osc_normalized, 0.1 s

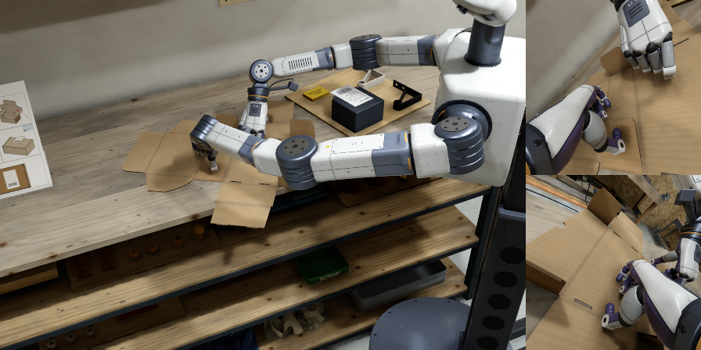R 625 -106 -1, 1 0 -100, -12 99 0, 30, tips 16 16 107, 16 78 107, 6 43 74, -10 40 66, -22 39 59. L 727 15 14, 6 -10 -99, -48 87 -11, 30, tips 16 -16 107, 16 -78 108, 6 -44 75, -9 -40 66, -21 -39 60. Base. Camera 73 1402 1121, 27 -75 -61, -95 -32 -3

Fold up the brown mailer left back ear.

[0.000, 0.000, 0.000, 0.000, 0.000, 0.000, 0.27, 0.000, 0.000, 0.000, 0.000, 0.000, 0.000, 0.000, 0.000, 0.000, 0.000, 0.000, 0.000, 0.000, 0.000, 0.000, -0.001, -0.004, -0.007, 0.000, 0.000, 0.000, 0.40, 0.000, 0.000, 0.000, 0.000, 0.000, 0.000, 0.000, 0.000, 0.000, 0.000, 0.000, 0.000, 0.000, 0.000, 0.000, 0.000, 0.000, 0.000]
